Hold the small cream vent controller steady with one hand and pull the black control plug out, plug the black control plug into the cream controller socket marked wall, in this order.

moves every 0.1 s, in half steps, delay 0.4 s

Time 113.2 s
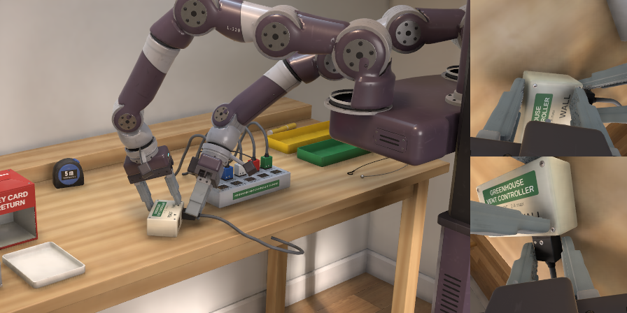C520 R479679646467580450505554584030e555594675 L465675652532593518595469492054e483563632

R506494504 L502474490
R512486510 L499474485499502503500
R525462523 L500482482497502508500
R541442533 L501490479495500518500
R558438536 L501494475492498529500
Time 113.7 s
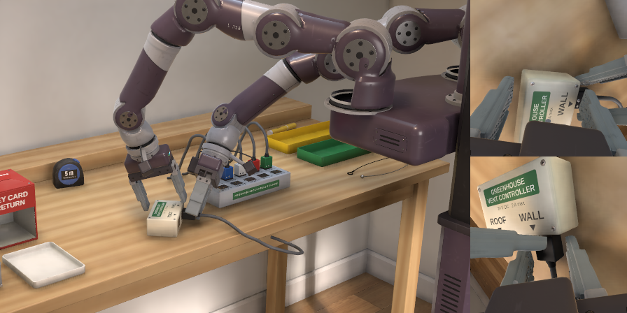C520 R479679646468580450506554584038e555594675 L465673652531593517595470491085e484561632

R569444533500500500522 L504498471491500536500
R575452530 L508502471490500538500
R573458527501498497500 L512504474489498537500
R554468520 L511504481490498529500
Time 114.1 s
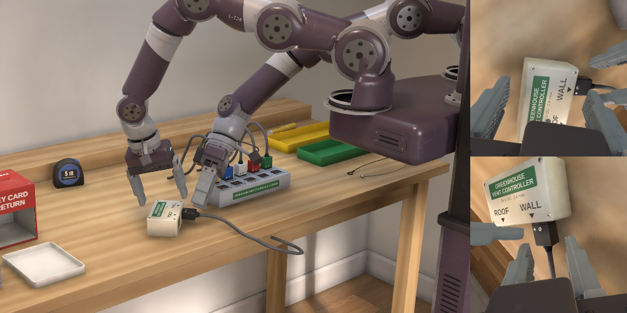C520 R483673651467580450506554584038e556582678 L464670648525596516597476490084e485555631

R532480511 L508504489492500520500
R521488507 L505506493494500516500
R519488506 L508508489496500515500
R519488506 L510506488496500515500
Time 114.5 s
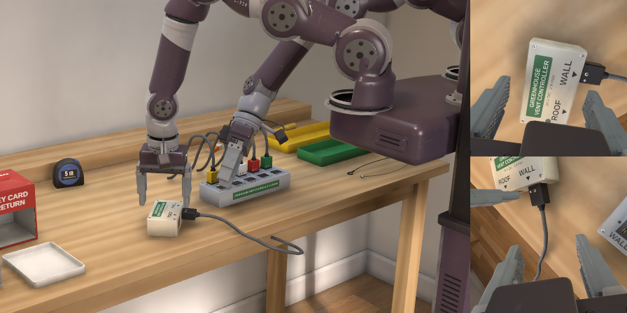C520 R497663658466580451506554584060e562564682 L465670642499600508600502492084e488547631

R515490504 L510510493494500521500
L505518496493500526500
L501520497493500526500
L497514499493500521500
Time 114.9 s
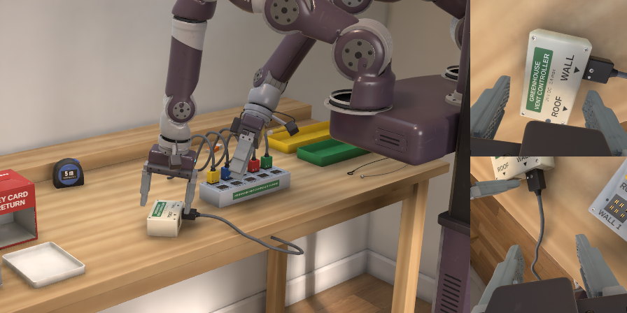C520 R502660660468581450506554584060e565559683 L466672640486599502599514492084e489547634

L497508499495500513500
L500508500
L500504500
hold
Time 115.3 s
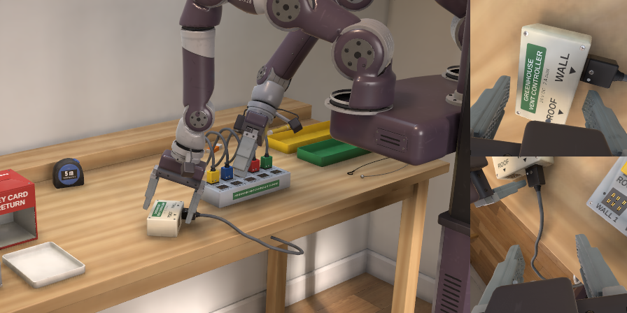C520 R504659661468581450506554584060e566557684 L466675639471596498595529491084e489551638

R503498501
L502498499500500500460
L502498499500500500460
L502498499500500500460
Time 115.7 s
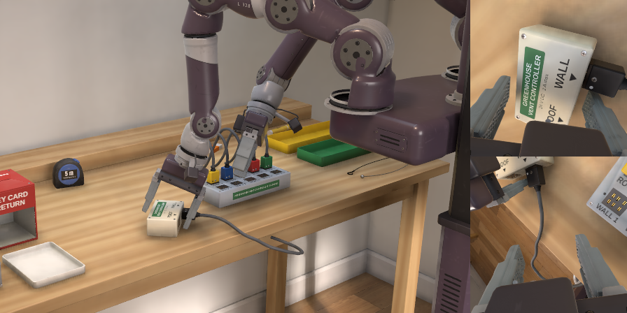C520 R504659661468581450506554584060e566557684 L466677639465594496593534490084e489554640

L502500499500500500490
L502500499500500500490
L502502499501500502490
hold
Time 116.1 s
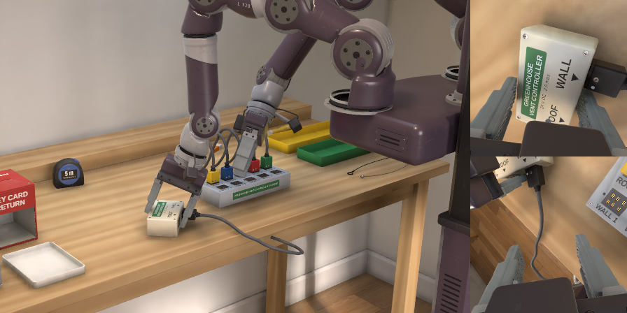C520 R504658661468581450506554584060e566557684 L465677639465594496593534490070e489554640

hold
hold
hold
L495496507498502501500
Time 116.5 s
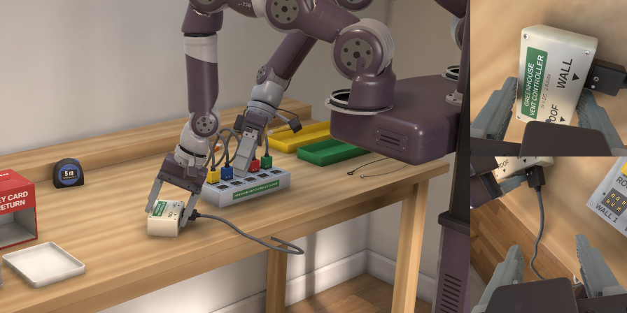C520 R504659661468581450506554584060e565557684 L466677639465594496594534491070e489553639

L485492514498504501500
L474492528
L467496538501502502500
L464496544
L461498548501502502500
L457498552
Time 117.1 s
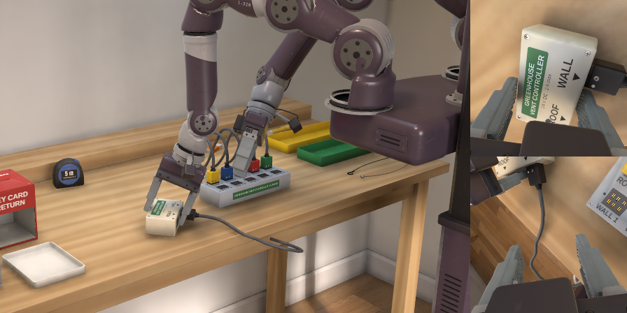C520 R504659661468581450506554584060e565557684 L464676640466594496594534489069e490553640

L454498556
L450498558
L448496563501502502500
L445496565
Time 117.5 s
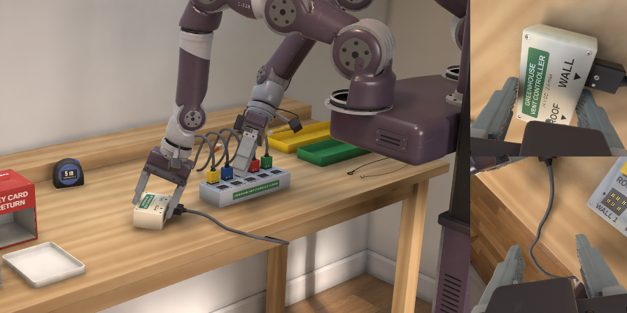C520 R504658661468581450506554584060e566557684 L456676648466594496593533488068e490554644

L443496566
L446496567
L444494567
L450494562
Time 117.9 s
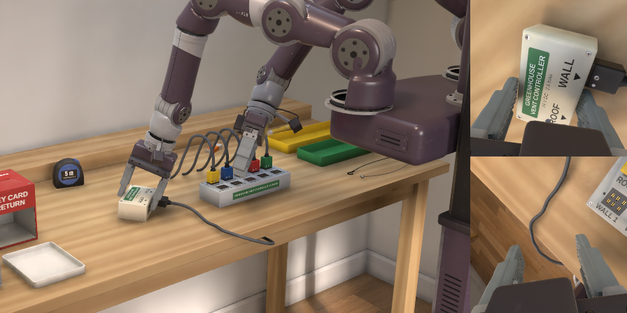C520 R504659661468581450506554584060e565557684 L447676660466594497593533487068e491558649

L462496550
L476496532502500504518
L489496514
hold
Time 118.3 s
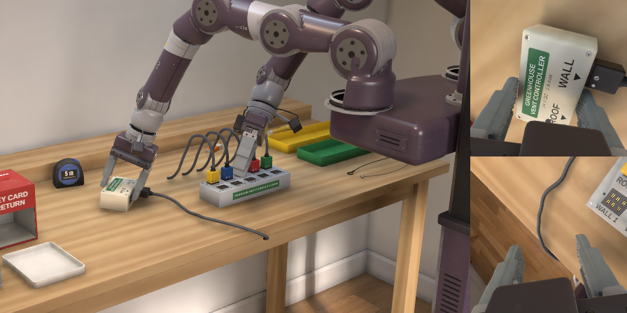C520 R504659661468581450506554584060e566557684 L434676674466594497593533486068e491568654

hold
hold
hold
L509484496
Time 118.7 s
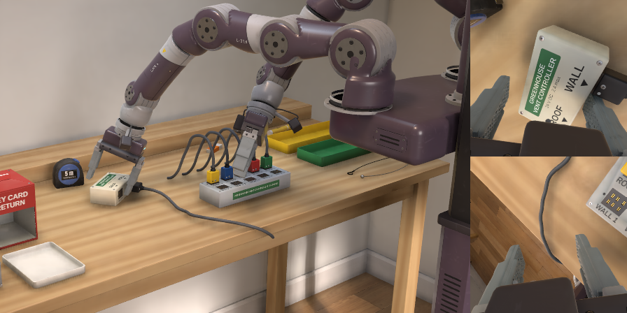C520 R504659661468581450506554584060e566557684 L428676681466594497593534486086e492575655

L518468491
L532450489
L542440486
L548434488
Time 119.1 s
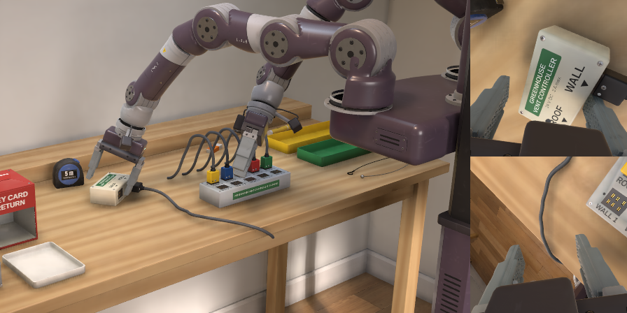C520 R504659661468581450506554584060e566557684 L428676681465594497593534486086e492575655

L551438491
L546446493
L537458493
L522476494
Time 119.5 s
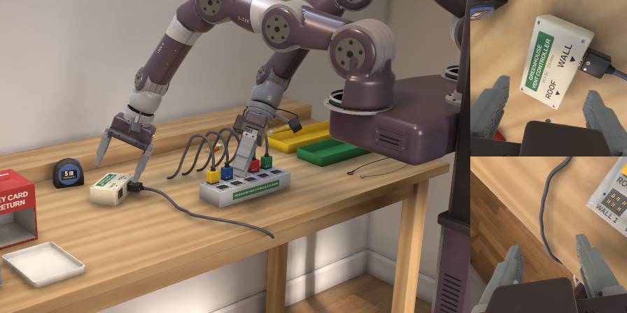C520 R504659661468581450506554584060e566557684 L435665679464593498593535486086e494561655

L512492497499500498500
hold
hold
hold
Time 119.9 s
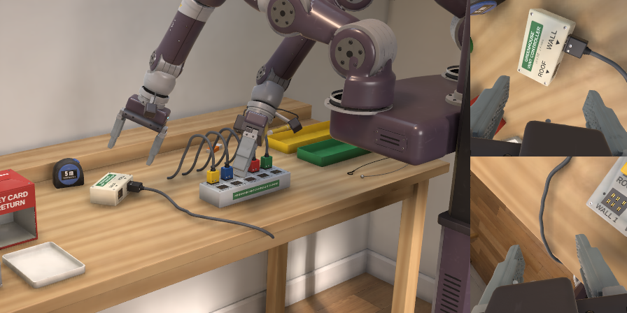C520 R504659661468581450506554584060e566557684 L442655678464593498593535486086e498547655

hold
hold
L504498500
hold
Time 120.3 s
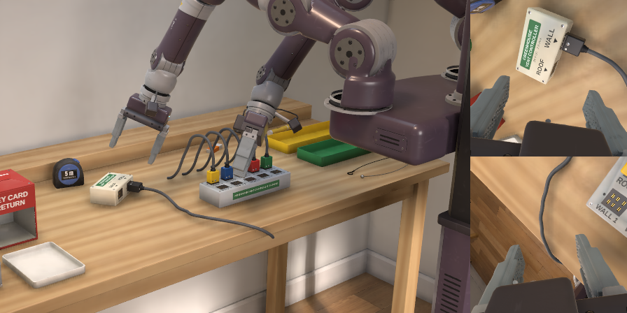C520 R504659661468581450506554584060e566557684 L443655677465594497593534486086e499546655

hold
hold
hold
hold
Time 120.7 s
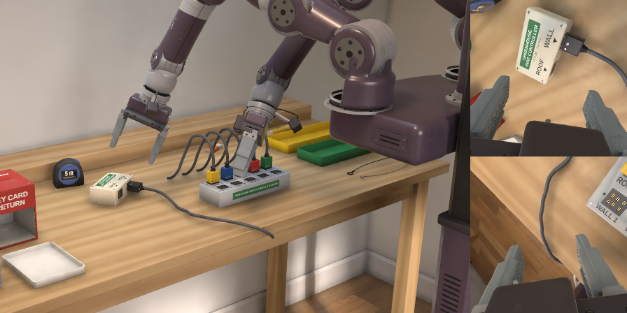C520 R504659661468581450506554584060e566557684 L443655678465594497593534486086e499546655

hold
hold
hold
hold
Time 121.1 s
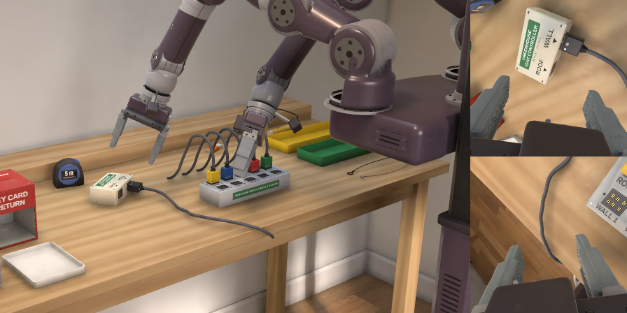C520 R504659661468581450506554584060e566557684 L443655678465594497593534486086e499546655

done
